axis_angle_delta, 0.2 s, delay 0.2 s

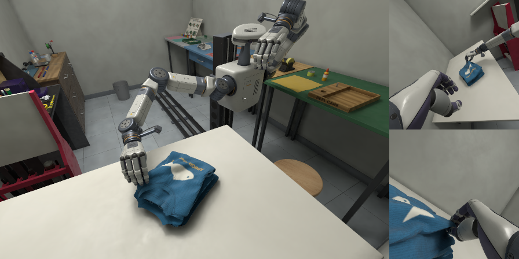R 355 -822 892, 68 -23 -70, 66 -22 72, 1, tips 14 36 125, 22 52 126, 4 51 127, -12 46 122, -28 49 109. L 370 -306 1143, 5 -25 -97, -13 96 -25, 22, tips 15 -28 124, 21 -66 125, 4 -65 125, -13 -67 121, -28 -68 109. Base. Camera 777 -917 1362, -66 48 -58, 61 79 -5

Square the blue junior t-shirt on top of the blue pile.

right position: -1.0 -0.3 -0.9; rotation: 0.05 -0.01 -1.00 1.4; gripper: 0.0; thumb: 0.2 1.8 -0.6; index: -0.1 -0.7 -0.3; middle: 0.0 -0.7 -0.4; ring: 0.0 0.0 0.0; little: 0.0 0.0 0.0
left position: 0.0 0.0 0.0; gripper: 2.3; thumb: 0.0 0.1 0.0; index: 0.0 -0.1 0.0; middle: 0.0 0.0 0.0; ring: 0.0 0.0 0.0; little: 0.0 0.1 0.0
base: 0.0 0.0 0.0
